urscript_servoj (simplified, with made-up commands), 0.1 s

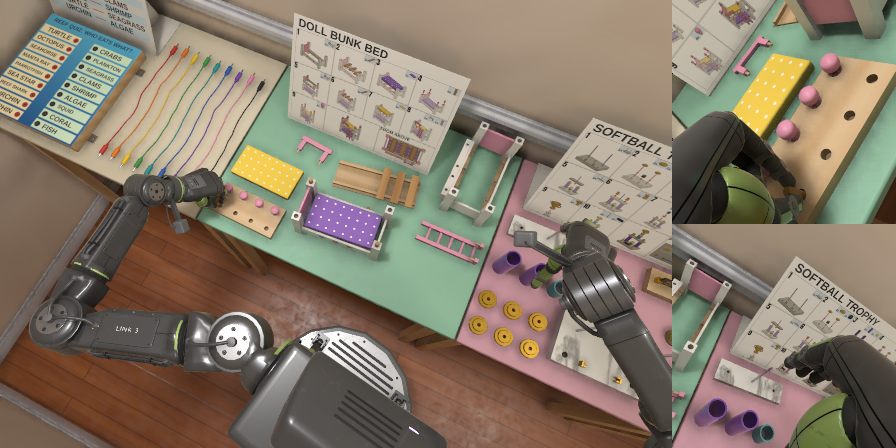R joints 113 38 -76 105 -100 98 -115, 476 -128 1091, 0 0 -100, 100 0 0, 96, tips 15 -12 123, 21 106 124, 4 106 125, -13 107 122, -28 104 102. L joints 95 125 -104 108 109 -53 -45, 240 544 803, 0 0 -100, -95 31 1, 0, tips 15 -37 124, 16 -57 126, 7 -44 68, -10 -40 60, -21 -40 54. Torso joints 307. Base. Camera 108 64 1829, 24 19 -95, 59 -80 -1
right: servoj([1.9670, 0.6622, -1.3230, 1.8241, -1.7376, 1.7083, -2.0150])
right: rq_move(0)
right: set_thumb([0.015, -0.012, 0.123])
right: set_index([0.021, 0.106, 0.124])
right: set_middle([0.004, 0.106, 0.125])
right: set_ring([-0.013, 0.107, 0.122])
right: set_little([-0.028, 0.104, 0.102])
left: servoj([1.6603, 2.1837, -1.8174, 1.8875, 1.9036, -0.9190, -0.7788])
left: rq_move(255)
left: set_thumb([0.015, -0.037, 0.124])
left: set_index([0.016, -0.057, 0.126])
left: set_middle([0.007, -0.044, 0.068])
left: set_ring([-0.010, -0.040, 0.060])
left: set_little([-0.021, -0.040, 0.054])
set_torso([0.307])
set_base([0.000, 0.000, 0.0000])

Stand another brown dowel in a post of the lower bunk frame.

left: servoj([1.6476, 2.1802, -1.7360, 1.9133, 1.9283, -0.9927, -0.7778])
left: set_thumb([0.016, -0.045, 0.122])
left: set_index([0.017, -0.048, 0.123])
left: set_middle([0.007, -0.044, 0.065])
left: set_ring([-0.010, -0.041, 0.058])
left: set_little([-0.021, -0.041, 0.052])
set_base([0.000, 0.000, 0.0001])
